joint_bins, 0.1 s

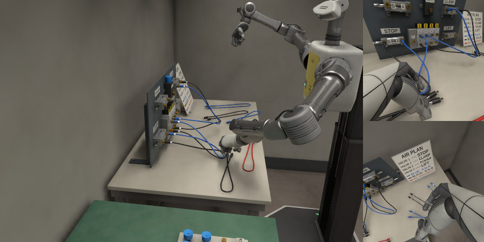R joints 11 97 13 82 -67 98 -121, 465 -498 464, -13 74 -66, 60 -47 -64, 12, tips 16 31 122, 18 71 124, 7 47 80, -11 44 71. L joints 41 71 -70 119 -142 25 -98, 475 156 56, -8 -55 -83, -99 15 0, 12, tips 16 -31 122, 18 -71 124, 7 -47 80, -11 -44 72. Torso joints 743. Base. Camera 471 1555 759, 16 -91 -37, -99 -17 0

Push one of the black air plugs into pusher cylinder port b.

128 128 128 128 128 128 128 29 128 128 128 128 128 128 128 128 128 128 128 128 125 125 130 128 124 130 129 29 128 128 128 128 128 128 128 128 128 128 128 128 128 128 128 128
